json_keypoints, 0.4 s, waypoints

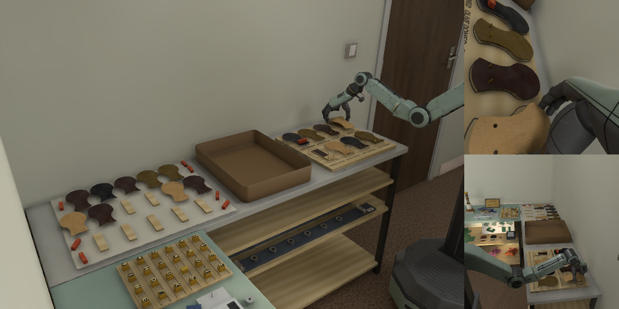R 184 -709 55, -23 -12 -97, 70 -71 -8, 83, tips 20 5 149, 31 107 150, 8 107 150, -13 49 79. Base. Camera 1758 664 879, -49 -75 -45, -83 55 -2
{"arm": {"points": [211.6, -694.5, 170.5, 147.8, -672.0, 58.7, 219.7, -745.8, 50.6], "thumb": [19.6, 4.8, 148.8], "index": [30.7, 107.3, 150.1], "middle": [7.9, 107.1, 149.7], "ring": [-13.4, 48.8, 78.6]}, "base": [0.0, 0.0, 0.000]}

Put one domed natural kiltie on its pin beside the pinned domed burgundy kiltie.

{"arm": {"points": [211.7, -693.9, 160.4, 148.8, -672.3, 48.5, 218.9, -744.3, 40.6], "thumb": [19.2, 6.6, 149.0], "index": [30.6, 106.2, 150.1], "middle": [8.0, 106.9, 149.7], "ring": [-13.4, 48.6, 76.9]}, "base": [-0.1, 0.0, 0.001]}
